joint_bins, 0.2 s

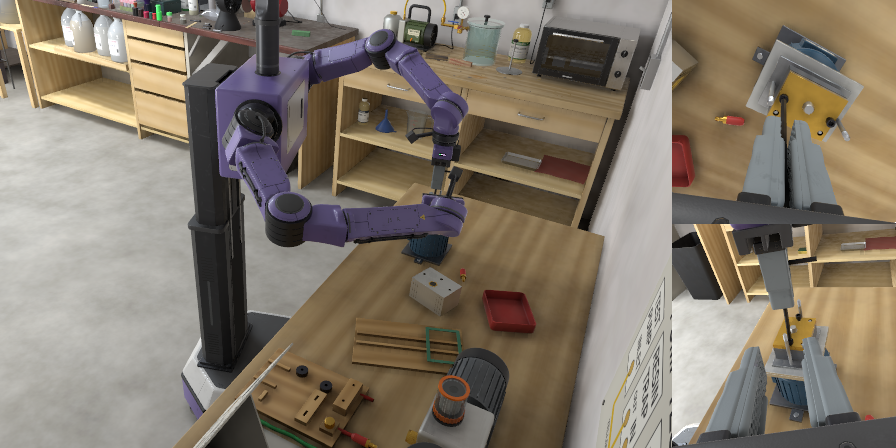R joints 64 60 114 86 124 82 -107, 541 -179 267, -3 95 -31, 100 3 0, 29. L joints 116 0 60 69 99 90 -151, 537 -39 240, 0 0 -100, 3 100 0, 8. Torso joints 788. Base. Camera 451 -1417 934, -11 84 -53, 98 17 6

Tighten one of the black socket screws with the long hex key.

128 127 128 127 128 128 128 80 131 127 128 125 131 131 187 0 128 128 128 128
